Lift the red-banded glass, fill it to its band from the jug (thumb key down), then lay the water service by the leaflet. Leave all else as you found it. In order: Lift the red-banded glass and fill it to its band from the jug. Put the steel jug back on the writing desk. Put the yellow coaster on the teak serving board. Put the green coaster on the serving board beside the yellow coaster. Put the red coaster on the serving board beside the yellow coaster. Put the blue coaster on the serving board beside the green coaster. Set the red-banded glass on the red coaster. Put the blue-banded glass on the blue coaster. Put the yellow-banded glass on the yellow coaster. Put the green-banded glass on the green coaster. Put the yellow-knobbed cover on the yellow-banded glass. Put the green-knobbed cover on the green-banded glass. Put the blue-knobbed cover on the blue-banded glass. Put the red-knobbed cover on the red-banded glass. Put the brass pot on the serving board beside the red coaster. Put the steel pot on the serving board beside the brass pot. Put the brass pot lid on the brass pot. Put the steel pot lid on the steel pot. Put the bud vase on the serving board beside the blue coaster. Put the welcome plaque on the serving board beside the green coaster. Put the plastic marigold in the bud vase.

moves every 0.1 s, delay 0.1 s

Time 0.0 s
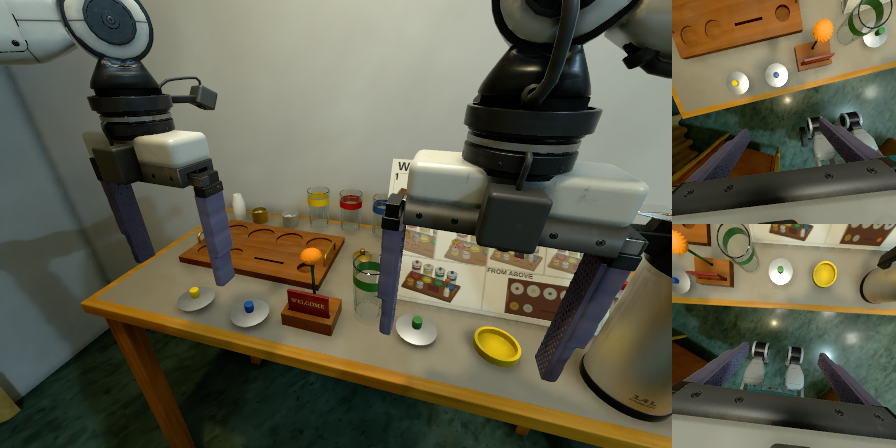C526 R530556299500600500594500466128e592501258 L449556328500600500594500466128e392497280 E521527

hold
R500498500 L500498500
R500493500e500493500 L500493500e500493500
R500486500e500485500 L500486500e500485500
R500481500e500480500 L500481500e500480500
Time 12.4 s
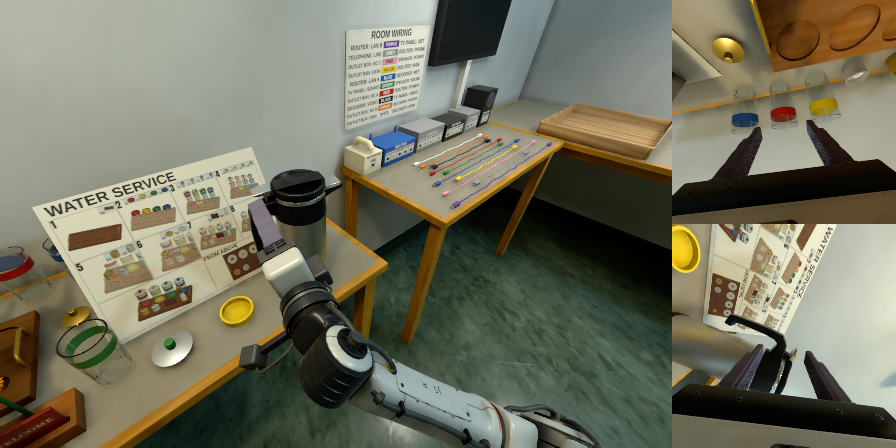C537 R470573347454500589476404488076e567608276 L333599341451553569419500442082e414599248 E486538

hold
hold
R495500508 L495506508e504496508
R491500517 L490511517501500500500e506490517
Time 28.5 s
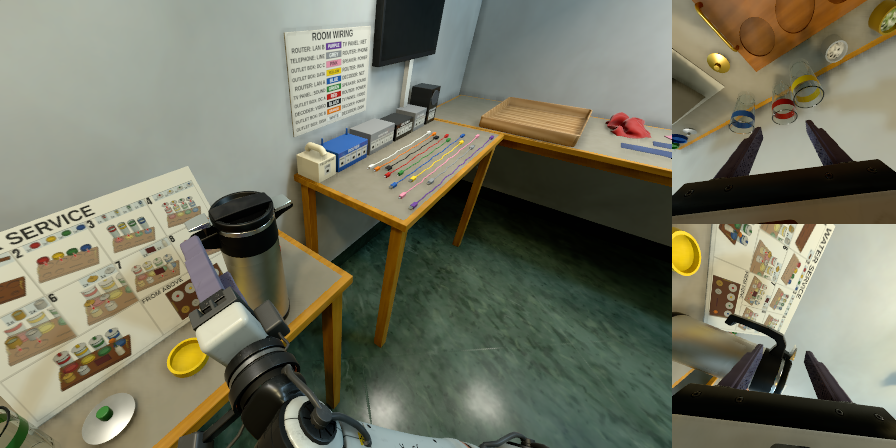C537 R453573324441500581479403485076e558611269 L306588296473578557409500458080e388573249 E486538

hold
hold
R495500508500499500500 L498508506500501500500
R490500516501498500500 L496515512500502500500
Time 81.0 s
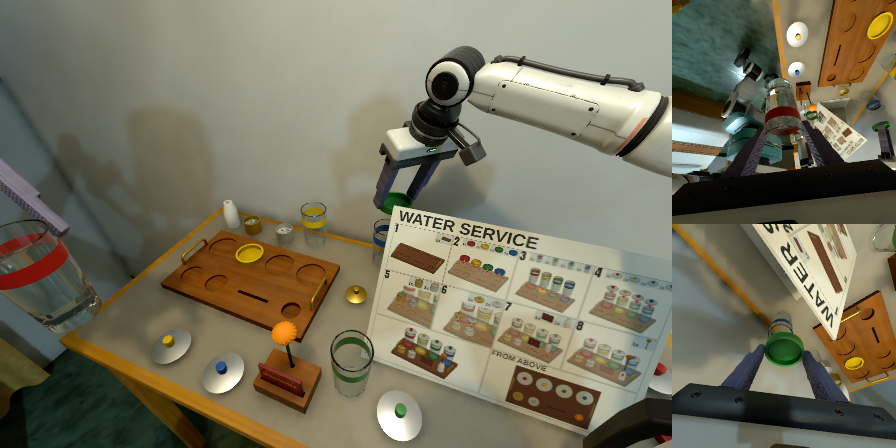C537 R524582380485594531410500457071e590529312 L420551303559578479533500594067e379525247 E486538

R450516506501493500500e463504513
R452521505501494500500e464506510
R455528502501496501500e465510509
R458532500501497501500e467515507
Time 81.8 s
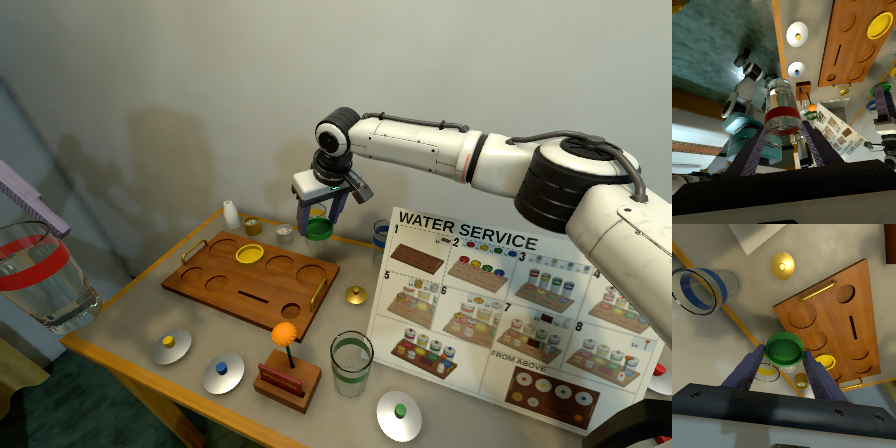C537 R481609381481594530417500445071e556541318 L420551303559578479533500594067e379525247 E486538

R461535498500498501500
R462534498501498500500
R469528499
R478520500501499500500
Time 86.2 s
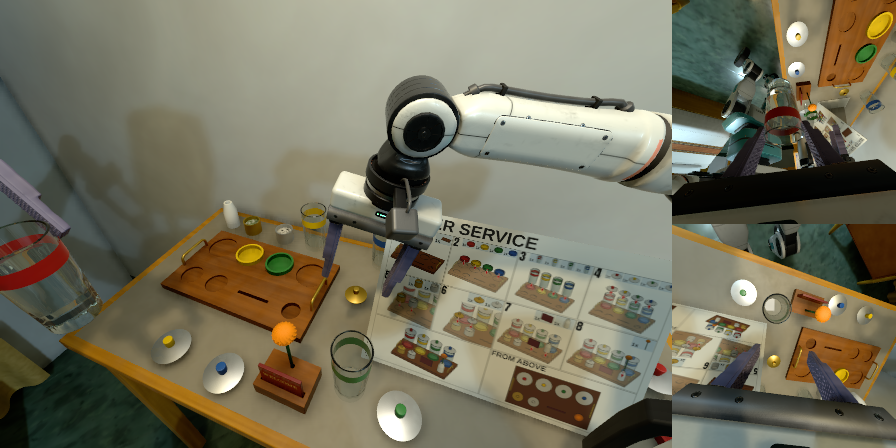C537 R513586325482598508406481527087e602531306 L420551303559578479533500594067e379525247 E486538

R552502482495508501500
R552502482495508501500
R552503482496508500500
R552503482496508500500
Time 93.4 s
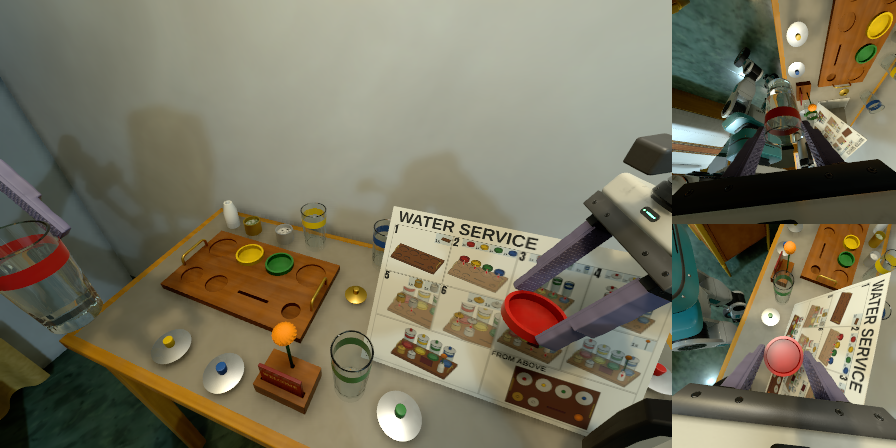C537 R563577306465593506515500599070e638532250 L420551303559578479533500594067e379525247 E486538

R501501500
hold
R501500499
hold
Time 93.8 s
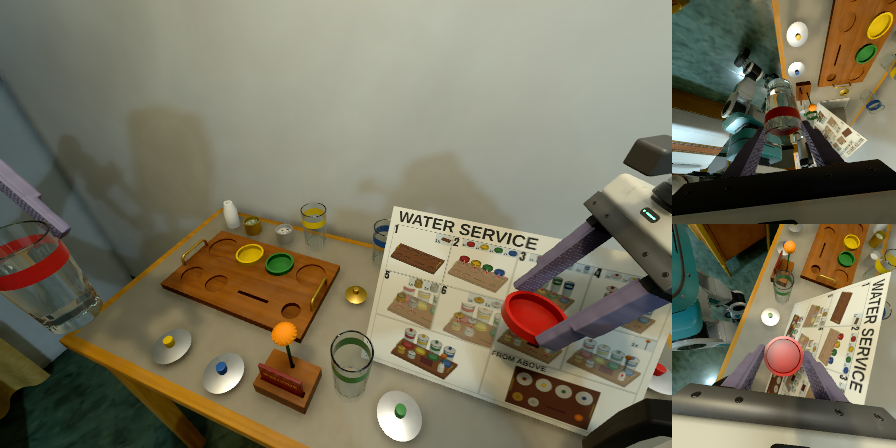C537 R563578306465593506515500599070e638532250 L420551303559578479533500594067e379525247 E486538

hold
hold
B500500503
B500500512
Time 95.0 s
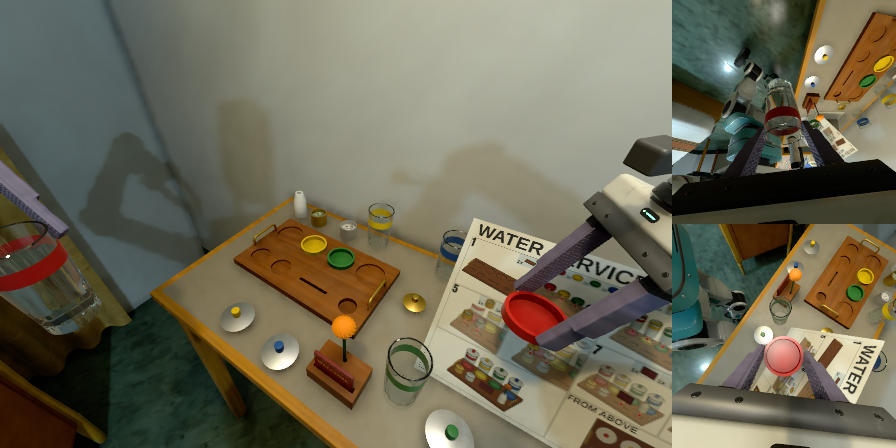C537 R563578306465593506515500599070e637532254 L419551303559578479533500594067e378525243 E486538

R500500500 B500500575
B500500572
R500500500 B500500567
B500500561
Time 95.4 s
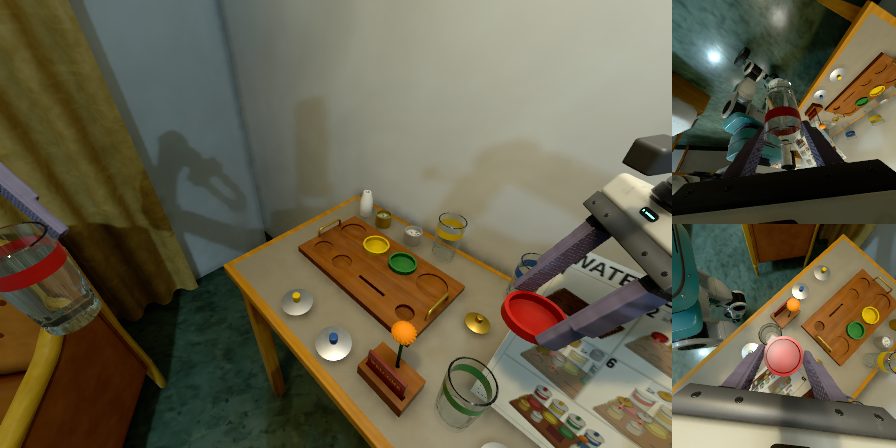C537 R563577306465593506515500599070e637532254 L419551303559578479533500594067e378525243 E486538

B500500553
B500500543
B500500531
R501500499 L501498501 B500500519
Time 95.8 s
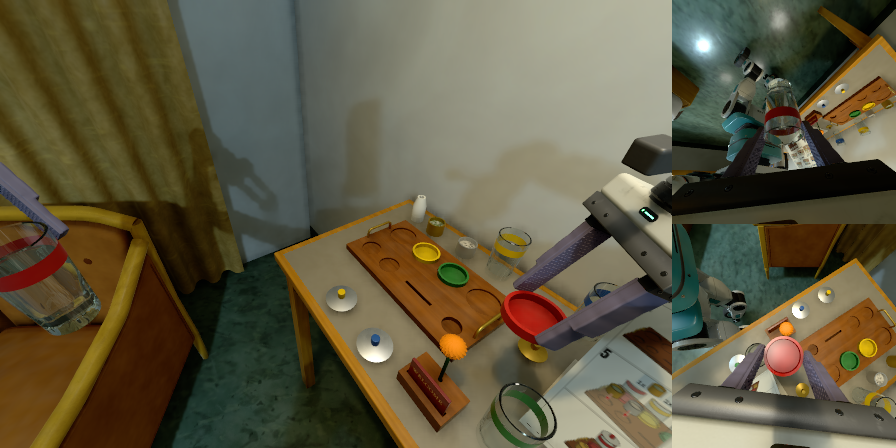C537 R563577306465593506515500599070e638532251 L419551303559578479533500594067e378525247 E486538

B500500508
R502500500
R501500500 L501499500
hold
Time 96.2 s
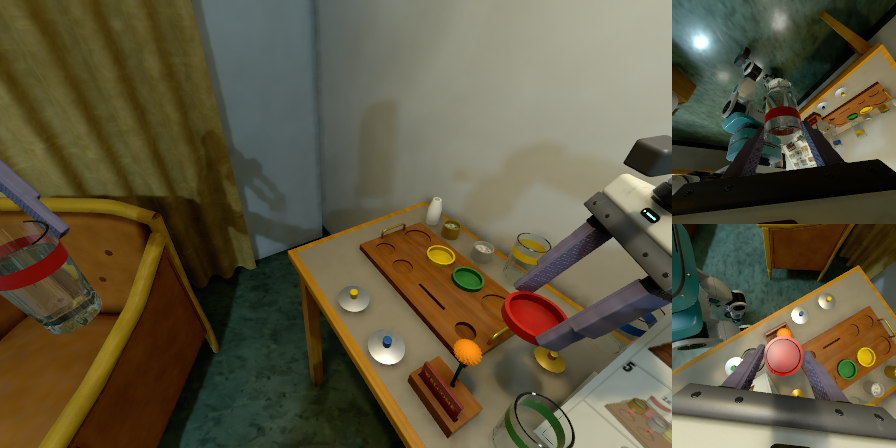C537 R563578306465593506515500599070e638532250 L420551303559578479533500594067e379525247 E486538

hold
hold
R499495513
R497489528500501500500
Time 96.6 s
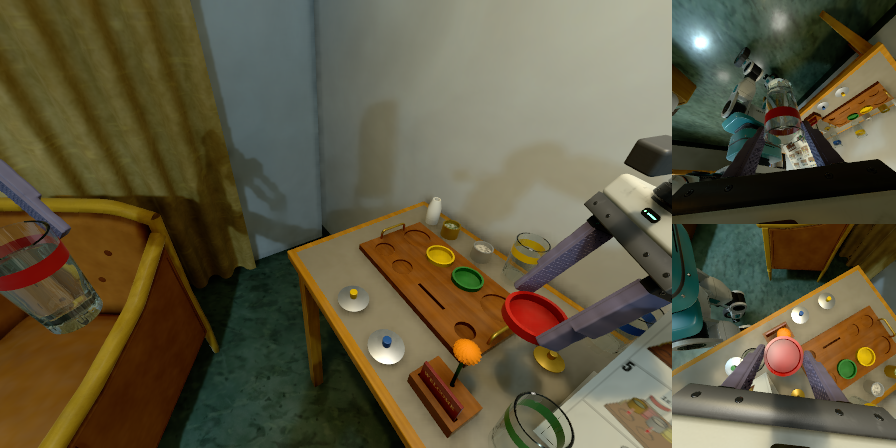C537 R563577307465593506515500599070e638533253 L420551303559578479533500594067e379525247 E486538

R495485539
R495483545500502500500
R494482548
R493482549501502500500
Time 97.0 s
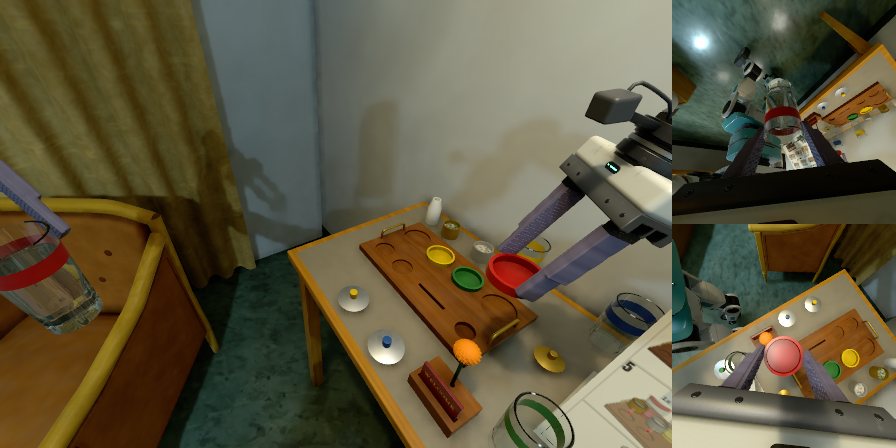C537 R560569327464593506517501599070e631540275 L420551303559578479533500594067e379525247 E486538

R492484550501503499500
R492487551501504499500e471500542
R491491551502504500500
R490494552502505500500
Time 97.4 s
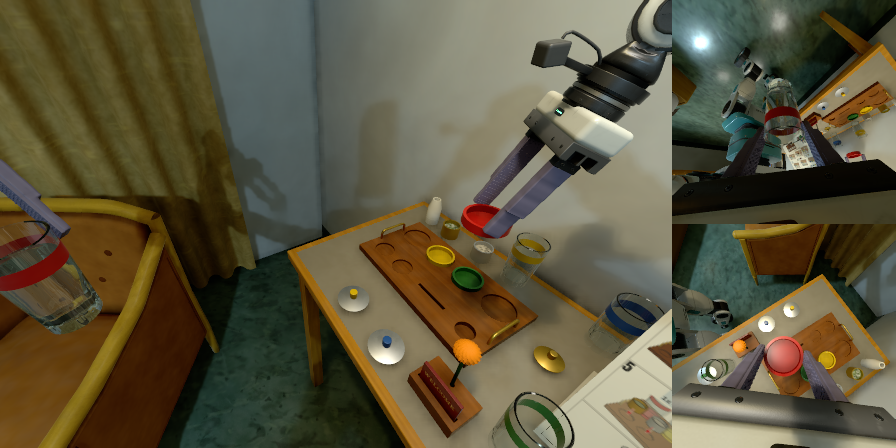C537 R556563350465593507522501598070e618541294 L420551303559578479533500594067e379525247 E486538

R489498552501506500500
R487501552502506499500
R487504552502507499500
R488507551502509500500
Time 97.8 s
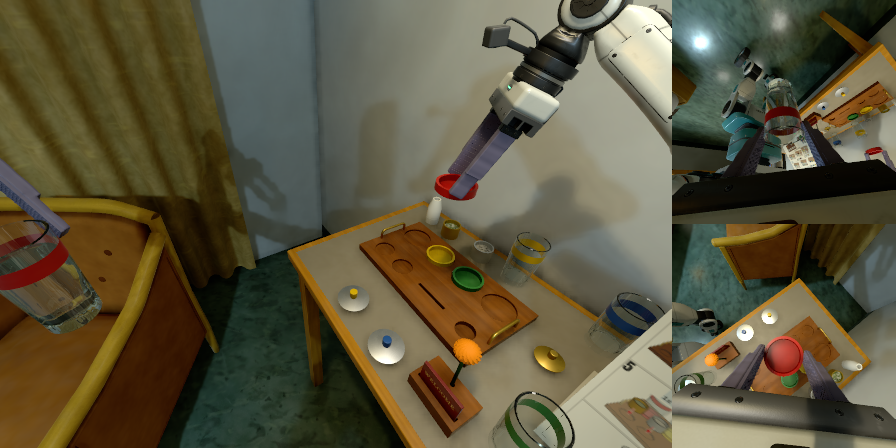C537 R550564372466594510530501595070e601539307 L420551303559578479533500594067e379525247 E486538

R491515550502512500500
R494523547502514499500
R498531541502516499500
R503537534502518500500
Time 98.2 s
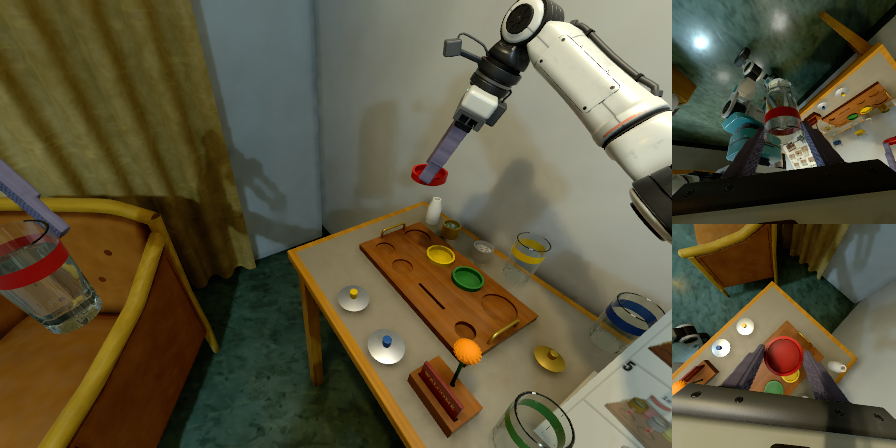C537 R546574392469594516548501588070e587538314 L420551303559578479533500594067e379525247 E486538

R508542525502518500500e501516499
R511545518501519500500e506519497
R512546514501519500500e508521495
R511546513501518500500
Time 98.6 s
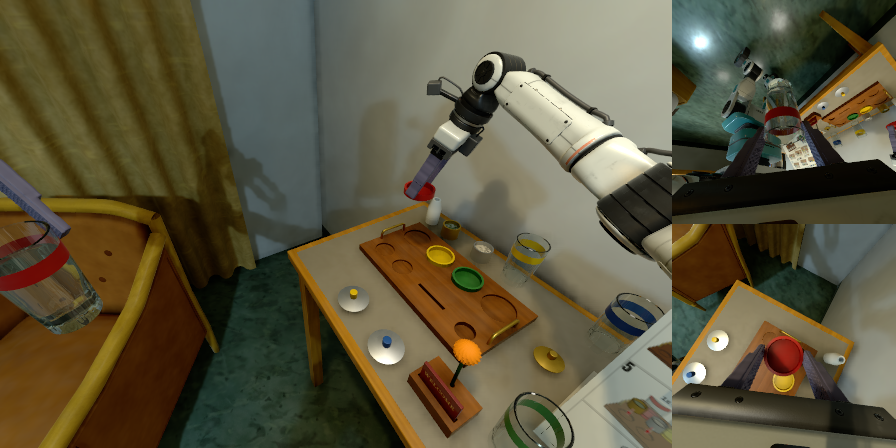C537 R550594401475594525571500570070e588546313 L420551303559578479533500594067e379525247 E486538

R511545512501518500500
R511546511500518500500
R511545511500518500500
R511543511501517500500
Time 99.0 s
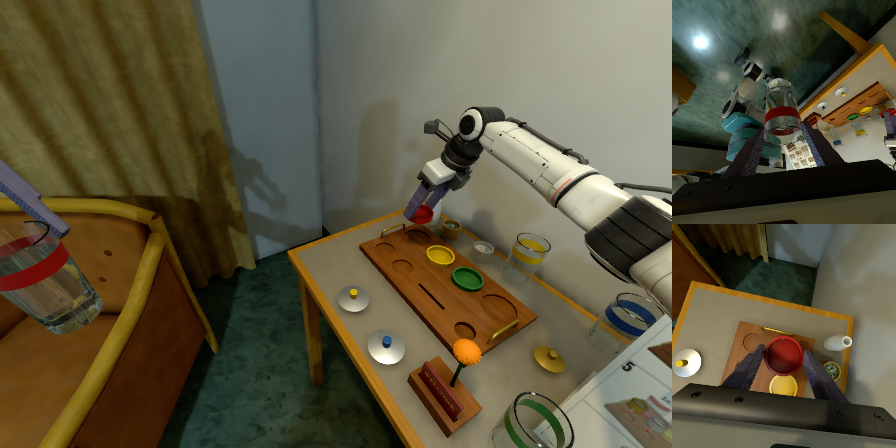C537 R554612405481594530586501551070e586555313 L420551303559578479533500594067e379525247 E486538

R509535508501514500500
R506525506500510500500
R503513503500505499500
R501504501
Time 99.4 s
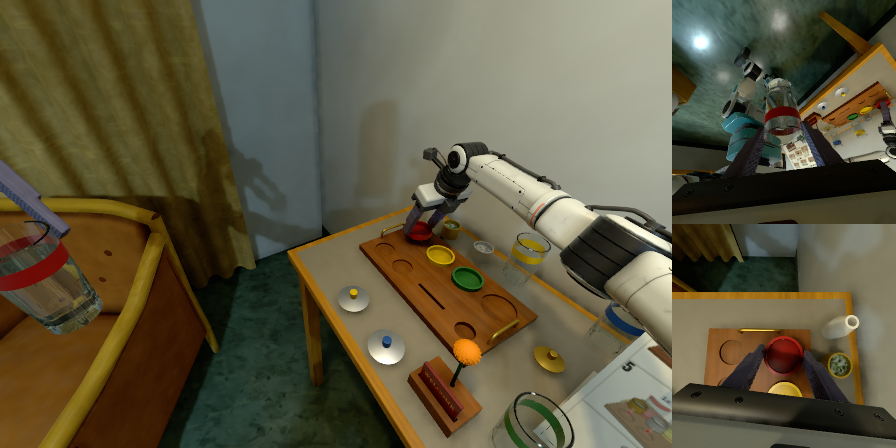C537 R557626409488594533594500534070e582559313 L420551303559578479533500594067e379525247 E486538

hold
hold
hold
hold
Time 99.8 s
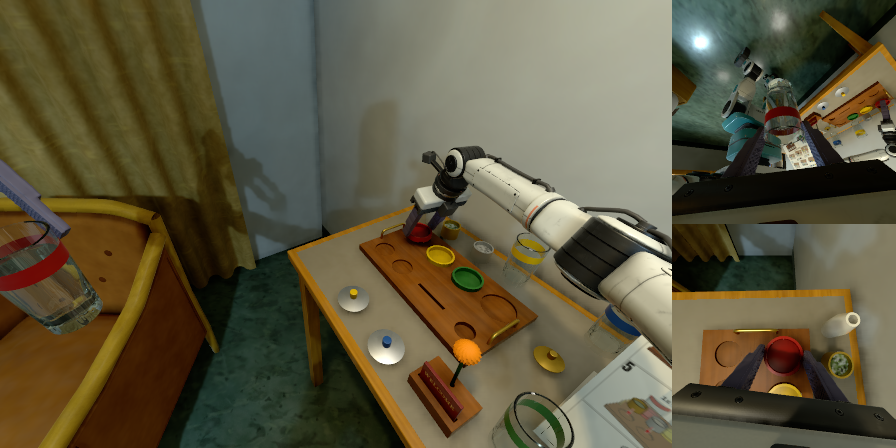C537 R557626409488593534594500534070e582559313 L420551303559578479533500594067e379525247 E486538

R500502500
R500506500
R500508500
R500508500
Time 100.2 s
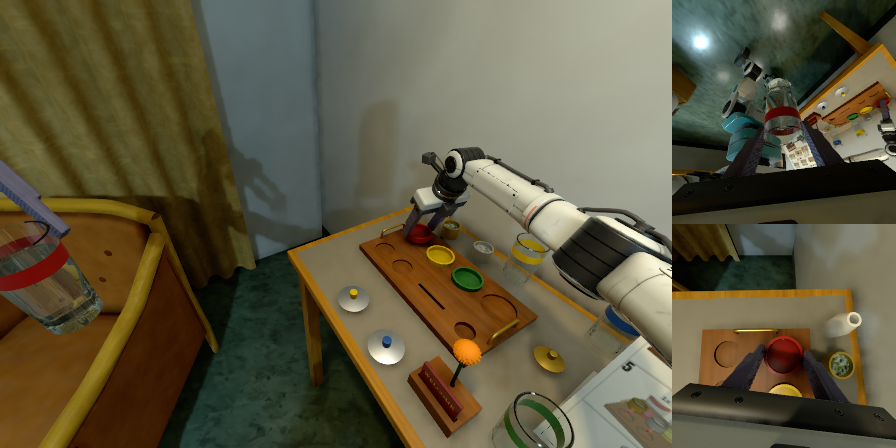C537 R557628409488594533594500534070e581560313 L420551303559578479533500594067e379525247 E486538

R500507500
R500506500
R500504500
hold
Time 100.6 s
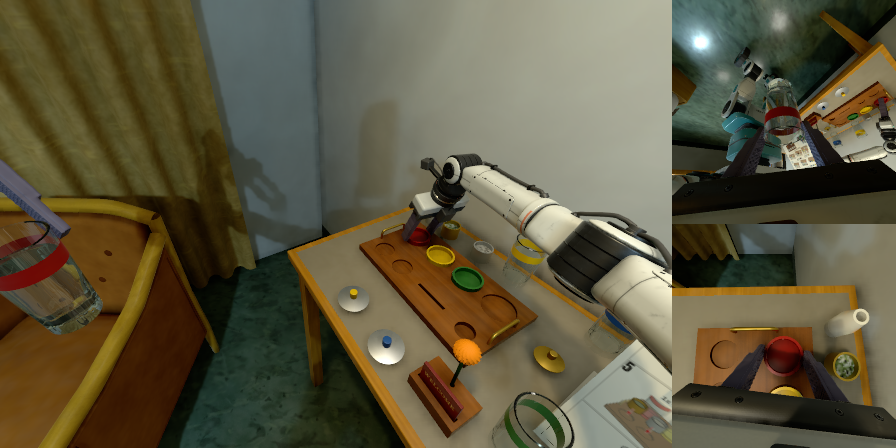C537 R557631409488594533594500534070e580561313 L420551303559578479533500594067e379525247 E486538

hold
R501501500500501500516
hold
R500500500500500500500
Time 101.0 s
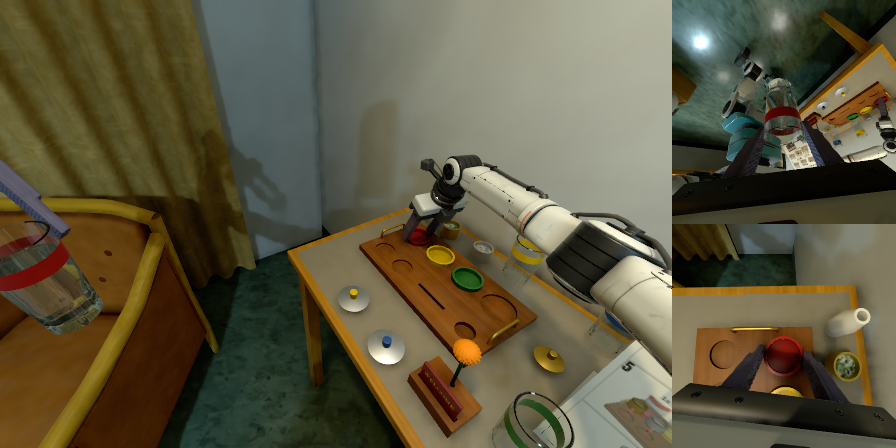C537 R557631409488593534594500533072e580561313 L420551303559578479533500594067e379525247 E486538

R500500500
R500491500
R500477500
R501463498
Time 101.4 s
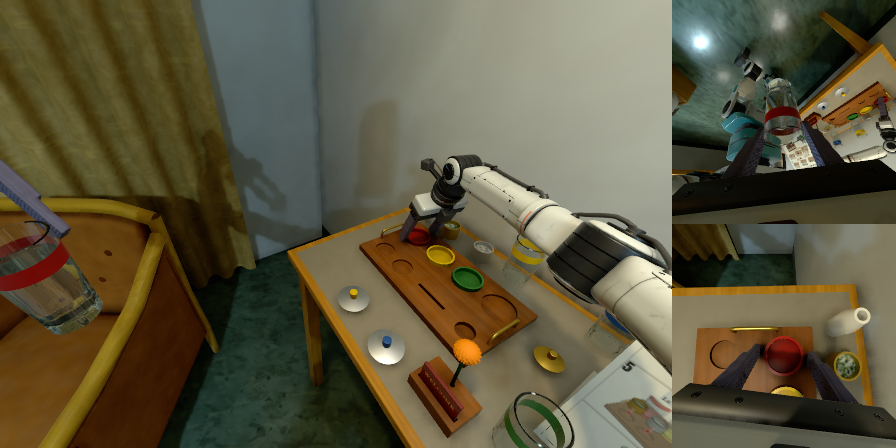C537 R557626409488593534594500534086e581559313 L420551303559578479533500594067e379525247 E486538

R503455495500499500500e518482499
R505451492
R505449490
R506448489500499500500
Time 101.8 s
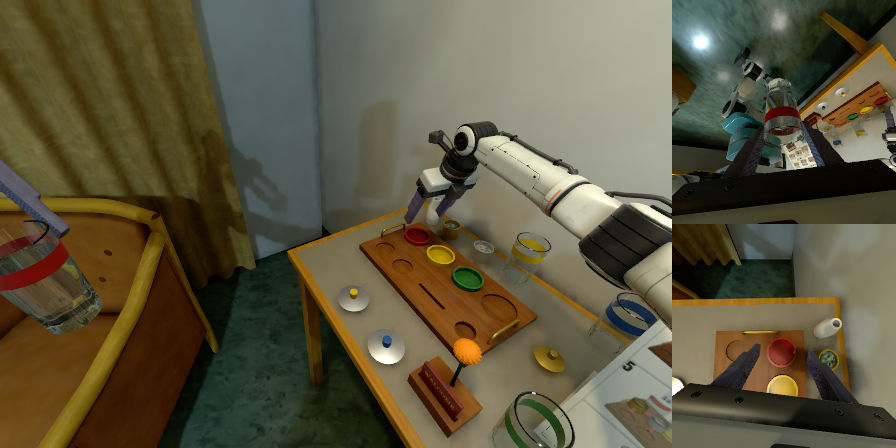C537 R558608406488593534594499534086e590551312 L420551303559578479533500594067e379525247 E486538

R506447489500498500500
R506448488499498501500
R506448488
R508450485499498500500
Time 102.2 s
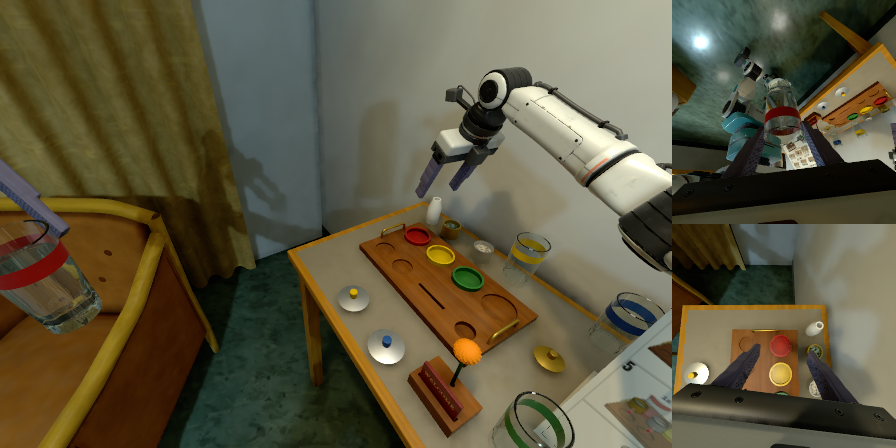C537 R562581401487593534593500536086e594543311 L420551303559578479533500594067e379525247 E486538

R510452479500497500500e513479493 Le500500501
R515458472500497500500
R520467465499496500500
R523479459499495500500
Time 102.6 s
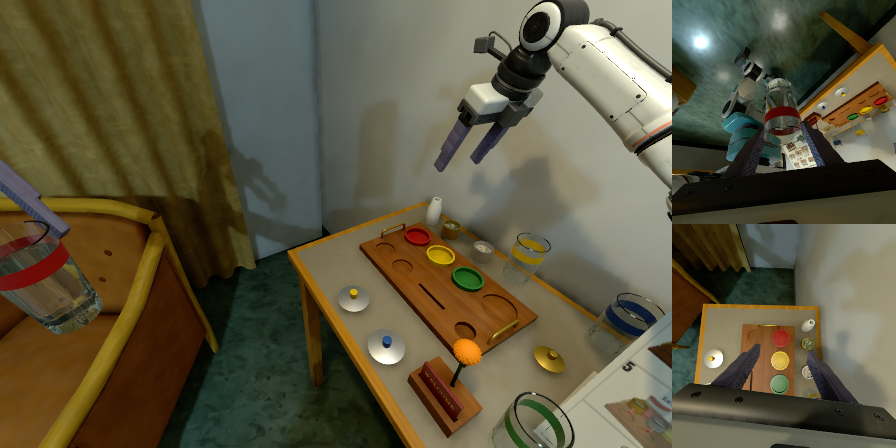C537 R568563389485593533591500541086e603537306 L420551303559578479533500594067e379525247 E486538

R524488455499495500500
R525495452499495500500
R526499452499494501500
R523501457499495501500
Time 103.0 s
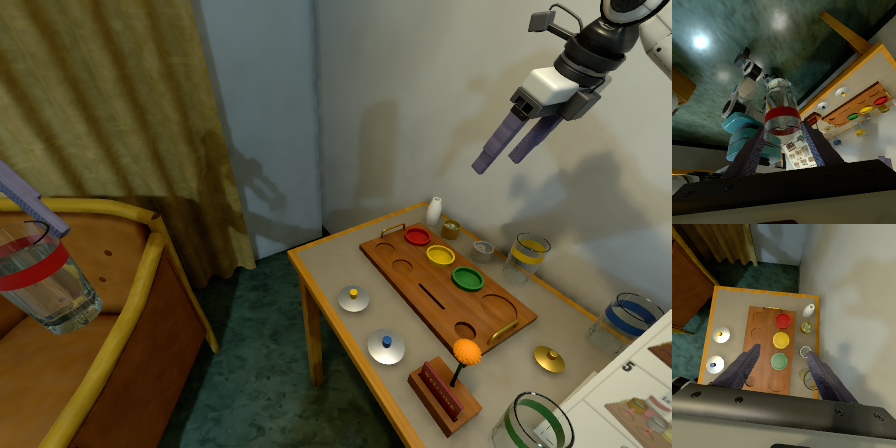C537 R580559369483593532588499548086e620539292 L420551303559578479533500594067e379525247 E486538

R518502466499496500500
R511502479499497500500
R504501491
hold
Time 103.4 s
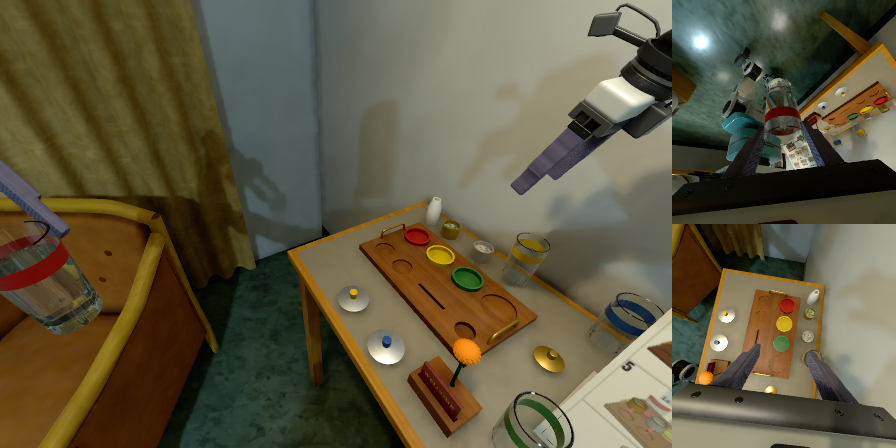C537 R585560359482593532586499551086e627539283 L420551303559578479533500594067e379525247 E486538

hold
hold
B500500497
B500500490
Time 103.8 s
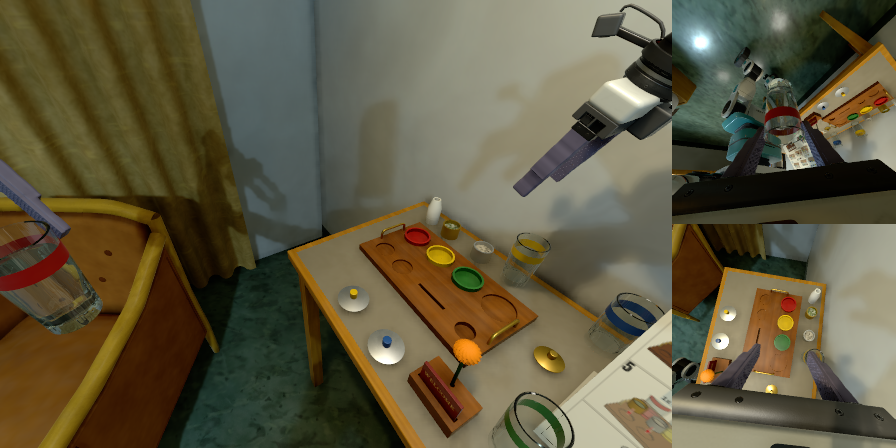C537 R585560359482593531586500552086e627539283 L420551303559578479533500594067e379525247 E486538

B500500480
R502500500 B500500469
L501499501 B500500458
B500500449
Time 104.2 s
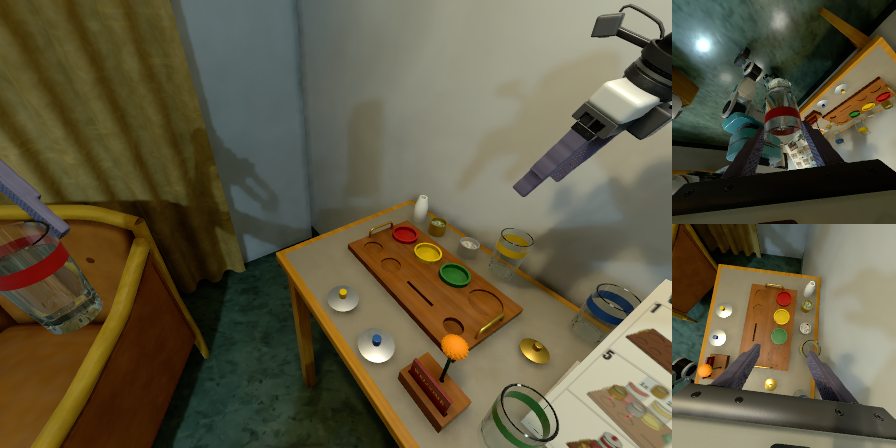C537 R585560359482593531586500552086e627539283 L420551303559578479533500594067e379525247 E486538

R501500499 L501499500 B500500442
L501498500 B500500436
R501500499 B500500430
B500500426
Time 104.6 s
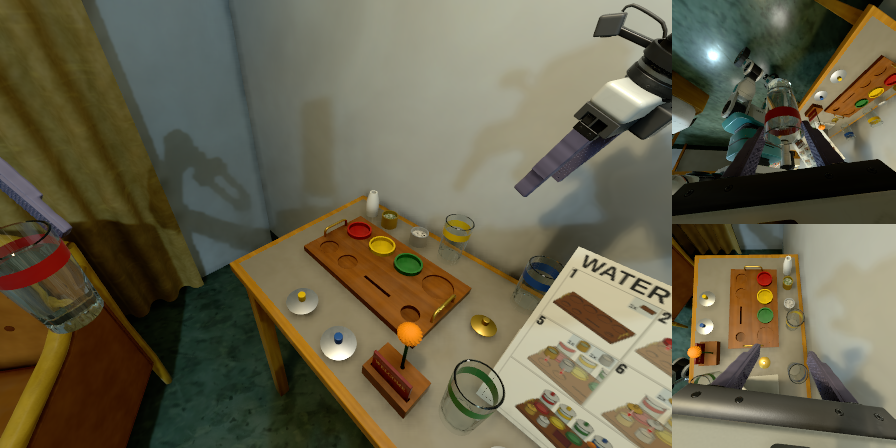C537 R586560358482593531586500552086e629539279 L420551303559578479533501594067e380525251 E486538

B500500424
B500500423
B500500423
B500500426
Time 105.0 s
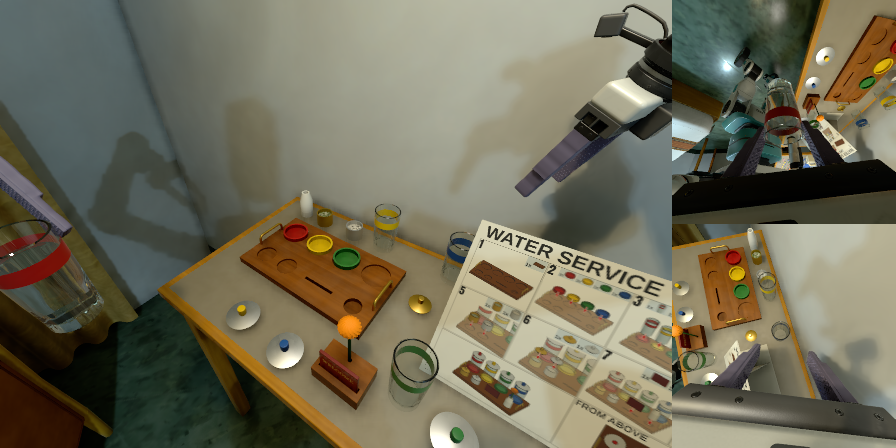C537 R586560358481593531586500552086e627539282 L420551303559578478534501594067e379525248 E486538

B500500430
B500500435
B500500441
B500500448
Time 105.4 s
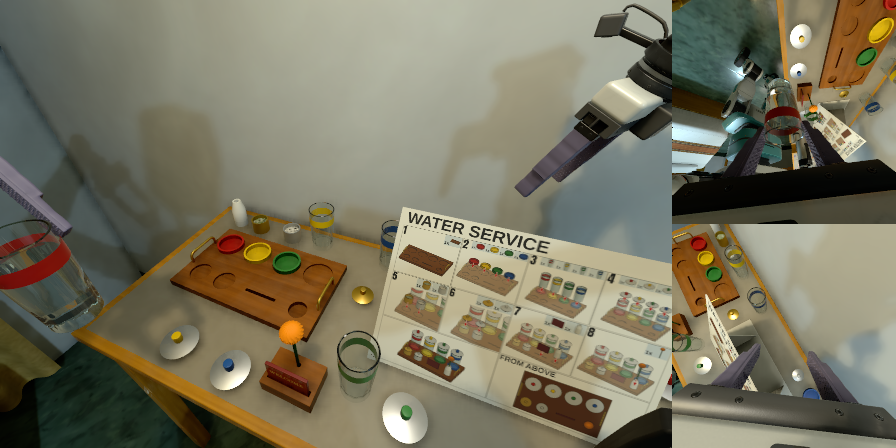C537 R586560358481593531586500552086e628539280 L420551303559578478534501594067e380525250 E486538

B500500457
R499500500 B500500467
L499499499 B500500478
B500500489
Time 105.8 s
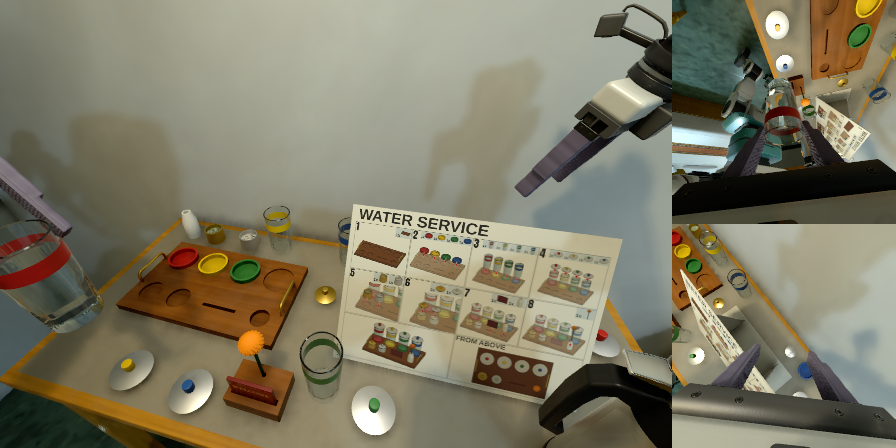C537 R585560358481593531586500552086e627539282 L420551303559578479534501594067e379525247 E486538

R499500501 L499499499
L499499499
hold
hold
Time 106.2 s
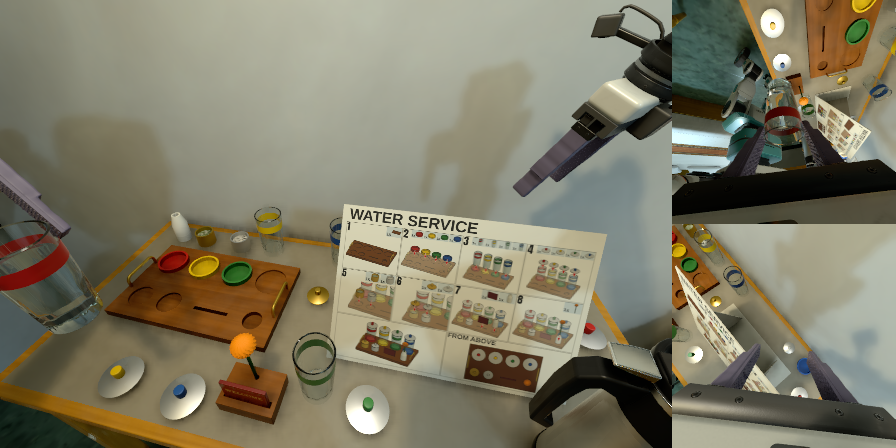C537 R585560359482593531586500552086e627539283 L420551303559578479533500594067e379525247 E486538

hold
R500498500 L500497500
R500491500e500491500 L500490500e500491500
R500483500e500482499 L500482500e500482500
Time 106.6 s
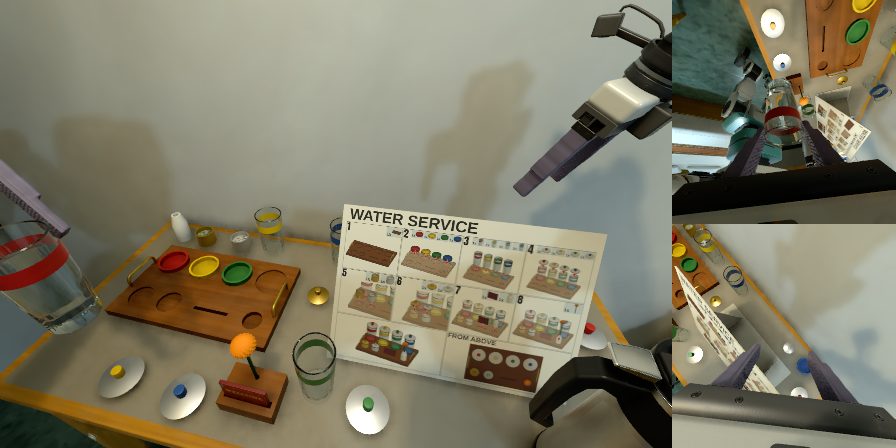C537 R585559359482593531586500552086e626539283 L420551303559578479533501594067e379525247 E486538

R500480499e501479499 L500479499e500478500
R501482499e501482499 L500481499e500481500
R501488500e500487499 L500486500e500487500
hold
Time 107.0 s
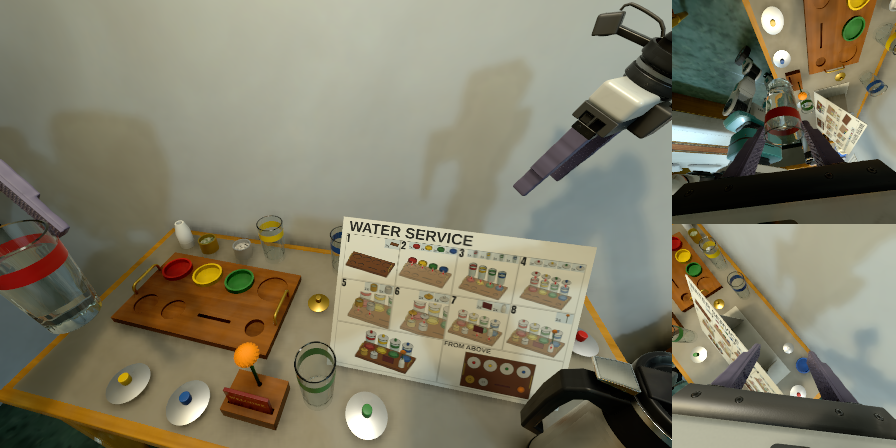C537 R585560359482593531586500552086e627539283 L420551303559578479533500594067e379525247 E486538

hold
hold
hold
R512499502500495500500
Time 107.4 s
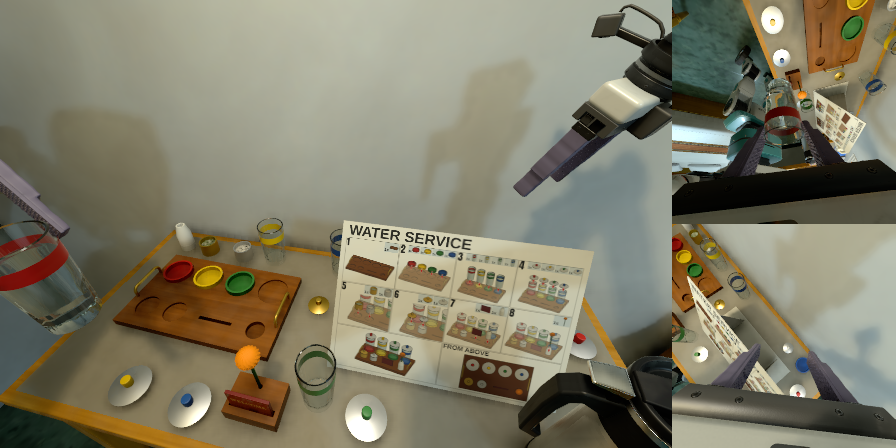C537 R585560359482593531586500552086e627539283 L420551303559578479533500594067e379525247 E486538

R526501504500490500500
R537507504500486500500
R542514505500483500500
R540524505500484500500
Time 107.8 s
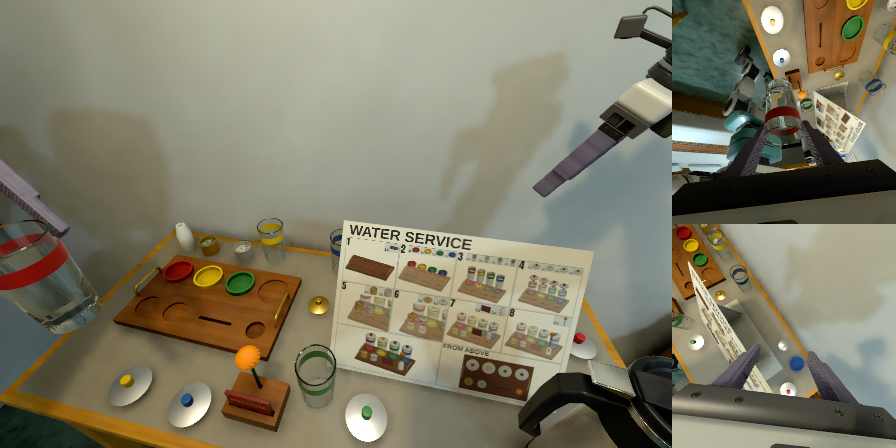C537 R597562361476593527576500565086e628539281 L420551303559578479533500594067e379525247 E486538

R534535505500487500500
R524544503501491499500
R516549502501495499500
R509551501500497499500
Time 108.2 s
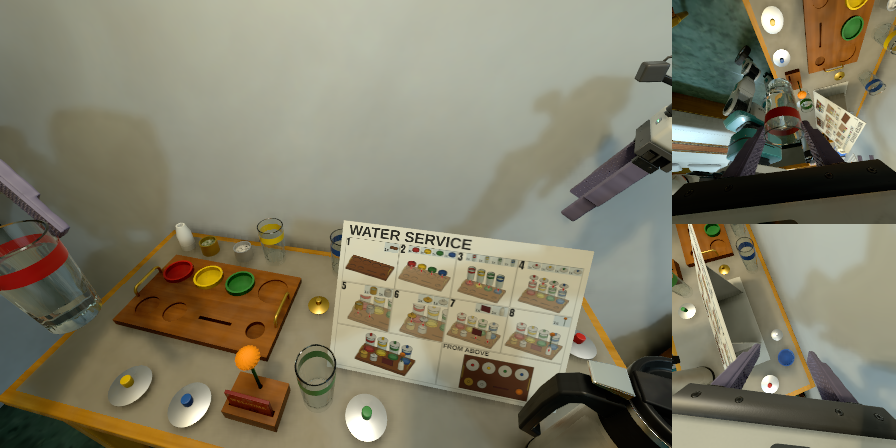C537 R611581363472593522562500578086e630542276 L420551303559578479533500594067e379525247 E486538

R507552501500498500500
R506552501501498500500
R506551500501498500500 L500499500
R506551500500498500500
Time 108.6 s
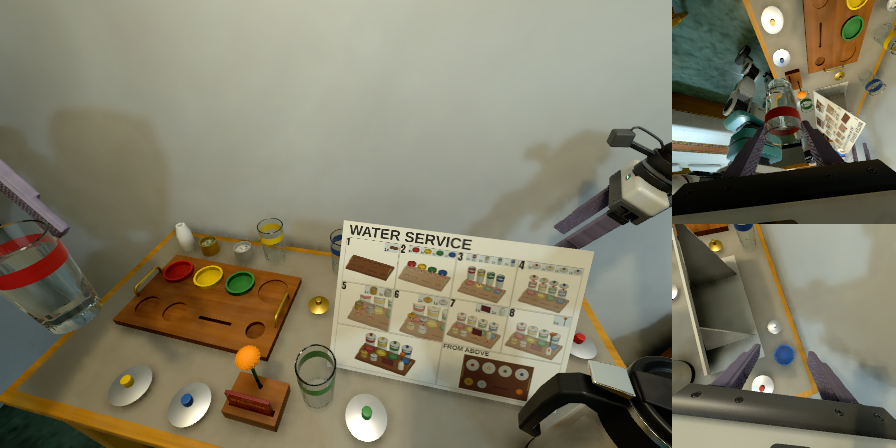C537 R613602363471593521559500580086e632544274 L420551303559578479533500594067e379525247 E486538

R505552500500498500500
R505551501500498499500
R506549501500498499500e494511507
R505540501
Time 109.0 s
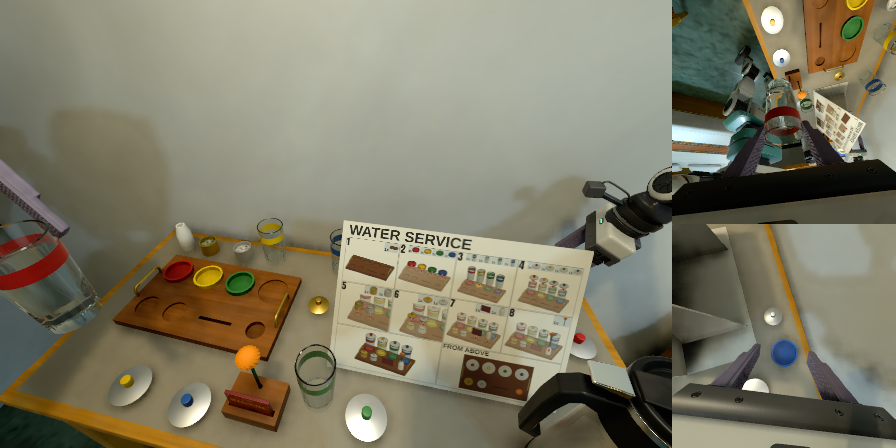C537 R616625363470593520557501582086e629550277 L420551303559578479533500594067e379525247 E486538

R504529500501499500500
R501516499
R501504500
hold
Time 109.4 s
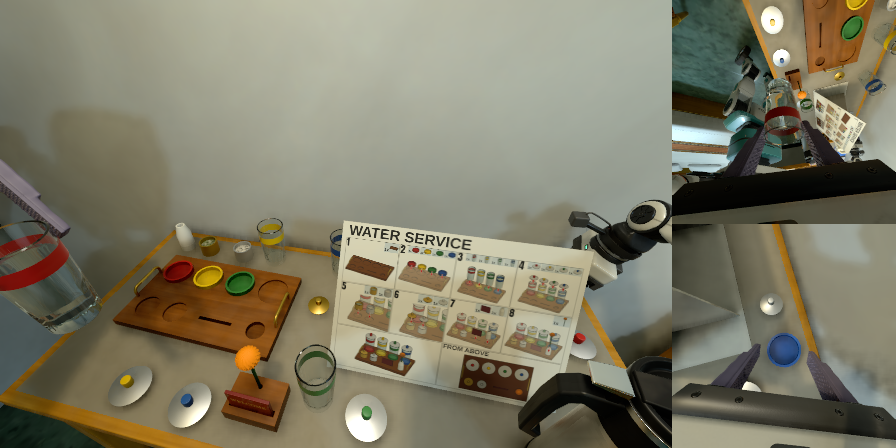C537 R617636364470593520556500583086e628553278 L420551303559578479533500594067e379525247 E486538

hold
hold
hold
hold
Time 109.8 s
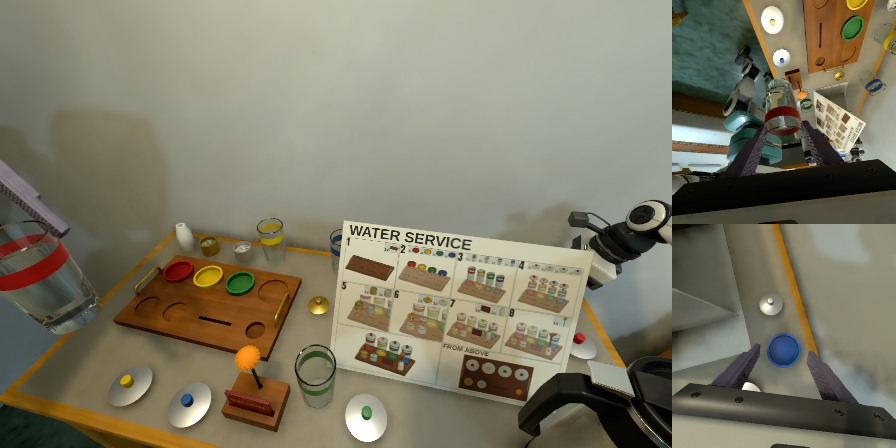C537 R617636364470593520556500583086e628553278 L420551303559578479533500594067e379525247 E486538

R499499500
hold
hold
hold
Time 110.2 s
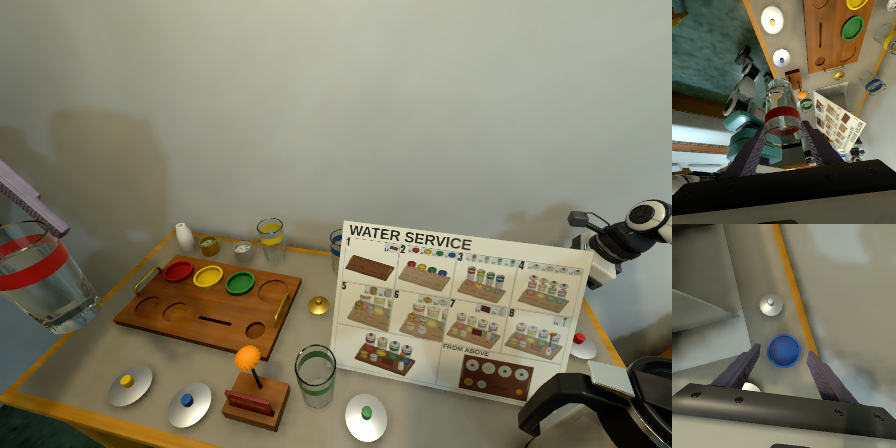C537 R617635364470593520556500583086e628553278 L420551303559578479533500594067e379525247 E486538

R499508502
R497516503
R495519504499500500500
R496516503
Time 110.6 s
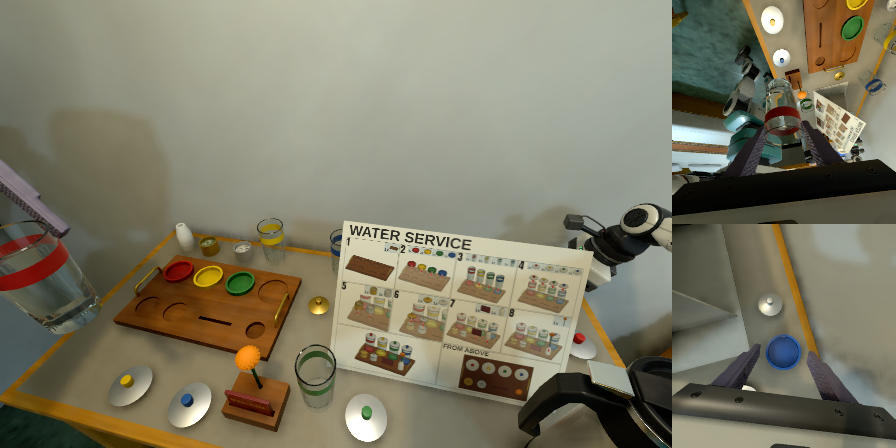C537 R616640365470593520556500583086e626556280 L420551303559578479533500594067e379525247 E486538

R497509502
R500503500
hold
R501500500500500500460
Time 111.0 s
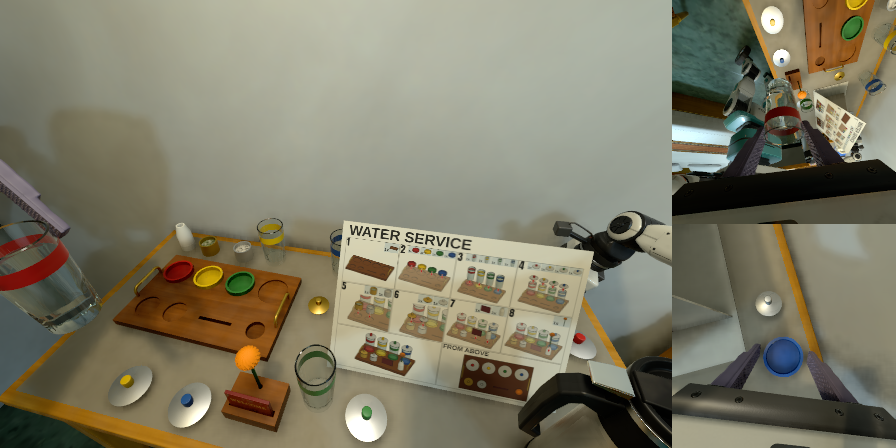C537 R615643365470593519556501583086e625557281 L420551303559578479533500594067e379525247 E486538

R500500500500500500460
R499499500500500500460
hold
R501500500500500500460
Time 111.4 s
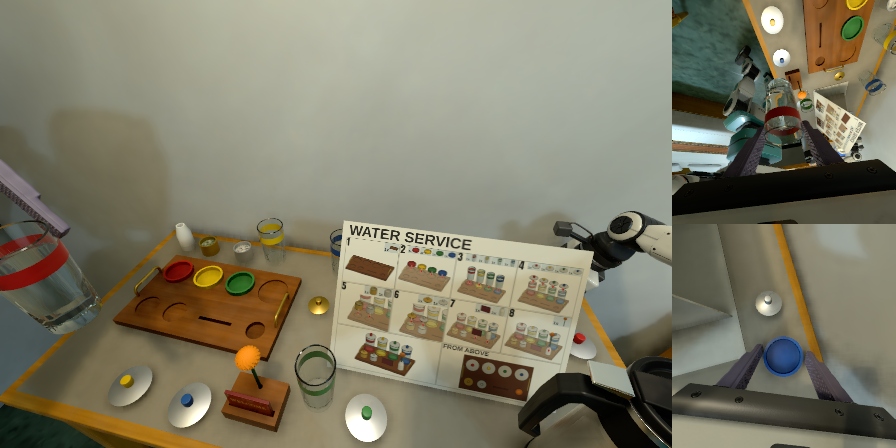C537 R615643365470593519556501583070e625557281 L420551303559578479533500594067e379525247 E486538

R501500500500500500490
R500497500501500500490
R499484500501500500490
R500469500
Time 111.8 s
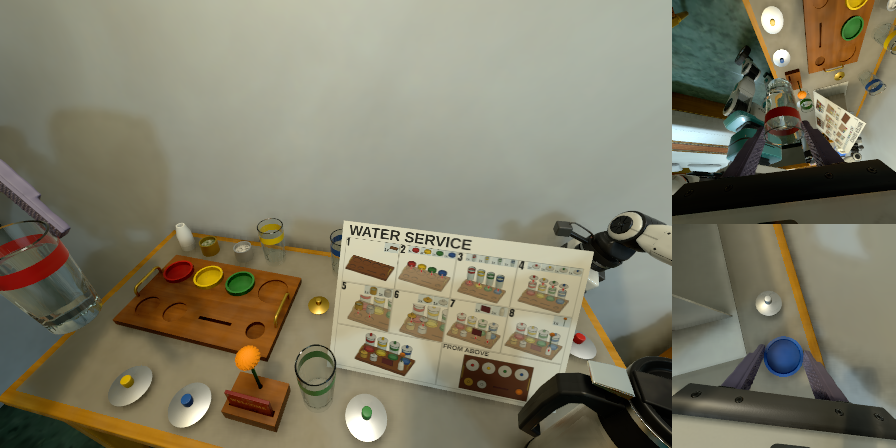C537 R615642365470593520556500583070e626556280 L420551303559578479533500594067e379525247 E486538

R498456501
R496449502499500500500
R495446503499501500500
R492447504
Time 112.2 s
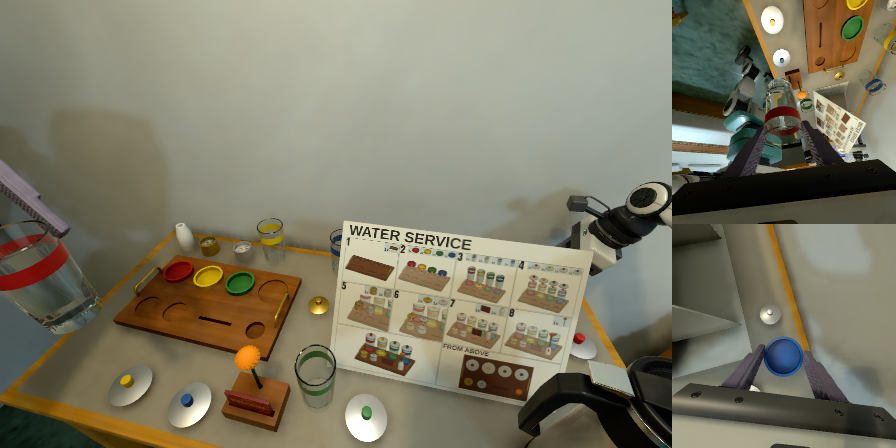C537 R614622366471594520556500583070e629549278 L420551303559578479533500594067e379525247 E486538

R482452505500502501500
R470459507500503500500
R459472508500504500500
R450485508500505501500e494499511
